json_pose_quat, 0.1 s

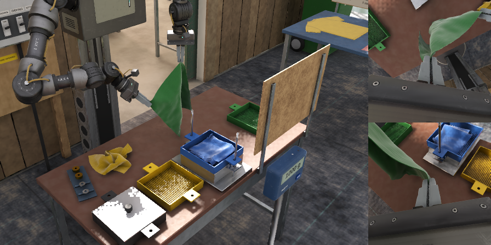R 440 -103 223, 55 51 -67, 71 -70 5, 2. L 447 83 367, 0 0 -100, -69 -73 0, 2. Base. Camera 1505 -1012 1049, -57 61 -55, 72 69 1
{"right": {"position": [0.440, -0.103, 0.223], "rotation": [0.138, -0.839, -0.359, -0.385], "gripper": 0.002}, "left": {"position": [0.447, 0.083, 0.367], "rotation": [0.002, 0.929, -0.370, 0.000], "gripper": 0.002}, "base": [0.000, 0.000, 0.000]}

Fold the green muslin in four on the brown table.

{"right": {"position": [0.427, -0.103, 0.235], "rotation": [0.142, -0.841, -0.410, -0.322], "gripper": 0.000}, "left": {"position": [0.433, 0.099, 0.360], "rotation": [0.002, 0.903, -0.430, 0.000], "gripper": 0.000}}
